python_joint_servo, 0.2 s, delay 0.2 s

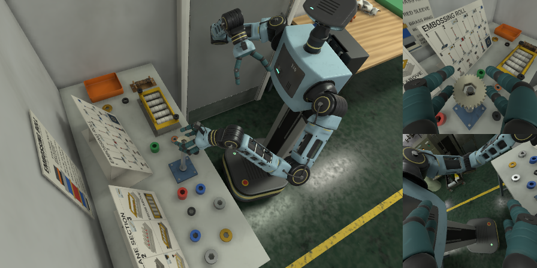R joints 66 28 -37 124 111 -87 106, 292 22 1213, -26 73 -63, 91 -3 -41, 112, tips 19 -66 131, 19 66 131, -19 66 131, -19 -66 131. L joints 27 33 -18 111 46 -64 89, 604 161 1050, 72 -45 -53, -53 -85 0, 47, tips 19 32 131, 19 -31 131, -19 -34 131, -19 33 131. Torso joints 731. Base. Camera 719 673 1893, -19 -52 -83, -97 25 7
right.servo_j([1.149, 0.494, -0.650, 2.164, 1.936, -1.516, 1.845])
right.gripper.move(0.112)
right.move_thumb(0.019, -0.066, 0.131)
right.move_index(0.019, 0.066, 0.131)
right.move_middle(-0.019, 0.066, 0.131)
right.move_ring(-0.019, -0.066, 0.131)
left.servo_j([0.480, 0.577, -0.313, 1.929, 0.808, -1.121, 1.555])
left.gripper.move(0.047)
left.move_thumb(0.019, 0.032, 0.131)
left.move_index(0.019, -0.031, 0.131)
left.move_middle(-0.019, -0.034, 0.131)
left.move_ring(-0.019, 0.033, 0.131)
torso.move(0.731)
base.move(0.000, 0.000, 0.000)

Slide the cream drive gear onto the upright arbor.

left.servo_j([0.459, 0.573, -0.317, 1.919, 0.799, -1.095, 1.544])
left.gripper.move(0.048)
left.move_index(0.019, -0.032, 0.131)
left.move_middle(-0.019, -0.004, 0.123)
left.move_ring(-0.019, 0.003, 0.122)
